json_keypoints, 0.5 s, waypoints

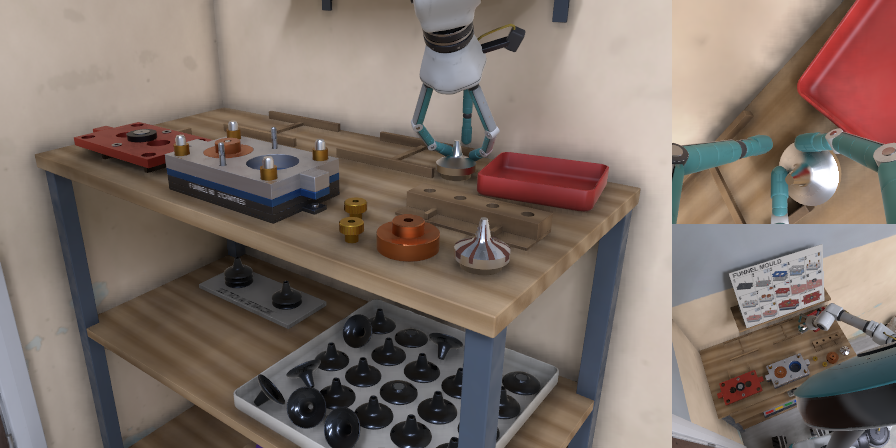R 759 -145 38, 50 22 -83, -77 -33 -55, 24, tips 0 -18 200, 16 8 199, -17 5 199. Base. Camera 12 -693 311, 62 68 -39, 74 -68 -2
{"arm": {"points": [698.1, -172.0, 138.6, 775.3, -138.1, 50.5, 741.8, -152.6, 26.4], "thumb": [0.0, -18.3, 199.6], "index": [16.4, 8.0, 199.1], "middle": [-17.5, 5.3, 199.2]}, "base": [0.0, 0.0, 0.000]}

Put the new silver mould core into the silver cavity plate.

{"arm": {"points": [681.1, -169.9, 142.3, 756.8, -165.3, 46.6, 717.6, -167.6, 25.8], "thumb": [0.0, -18.6, 199.6], "index": [15.8, 9.5, 199.7], "middle": [-14.9, 12.2, 199.9]}, "base": [-0.1, 0.1, 0.000]}
